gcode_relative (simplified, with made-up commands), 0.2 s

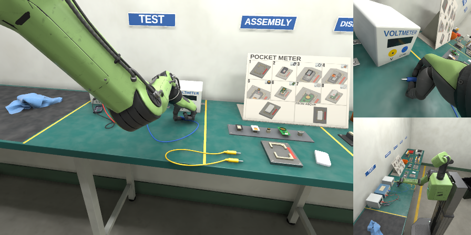R 514 -493 -4, 18 6 -98, 27 -96 0, 10, tips 18 29 107, 18 64 108, 6 44 74, -10 40 66. Base. Camera -217 -416 367, 90 -6 -44, -5 -100 3

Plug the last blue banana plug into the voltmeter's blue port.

G91 G1 X0.1 Y0.1 Z1.1 A0.0 B0.0 C0.0 S5.9
M100 (index) -0.2 -3.6 0.1
